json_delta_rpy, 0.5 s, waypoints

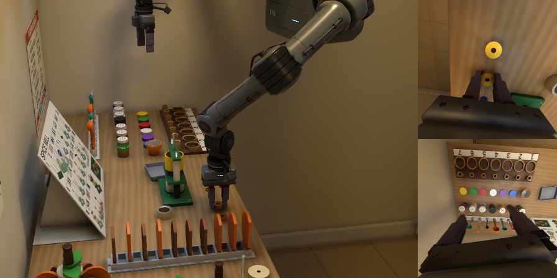R 361 -534 344, 0 0 -100, 0 100 0, 94. L 373 145 22, 0 0 -100, 97 -24 0, 29. Base. Camera 1014 1463 868, -38 -83 -40, -91 41 1

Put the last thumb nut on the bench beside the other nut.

{"right": {"position": {"x": 0.1, "y": 0.0, "z": 0.0}}, "left": {"position": {"x": 0.0, "y": 0.0, "z": -8.0}, "rotation": {"roll": 0.0, "pitch": -0.1, "yaw": 0.0}, "grip": 0.44}}
